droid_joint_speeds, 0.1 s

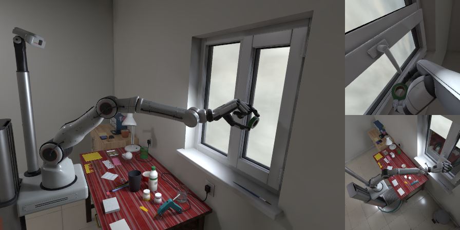R joints 30 43 58 30 -26 -23, 888 -506 622, 66 -60 -45, 40 -22 89, 35, tips 22 26 177, 21 102 178, 9 64 89, -14 61 79, -31 60 72. Torso joints 586. Camera 69 -1092 831, 51 83 -21, 85 -52 5

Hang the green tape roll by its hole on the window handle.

[-0.11, 0.06, -0.07, 0.36, -0.63, -0.50, 0.85, 0.000, 0.000, 0.000, 0.000, 0.000, 0.000, 0.000, 0.000, 0.000, 0.000, 0.000, 0.000, 0.000, 0.000, 0.000, 0.000]
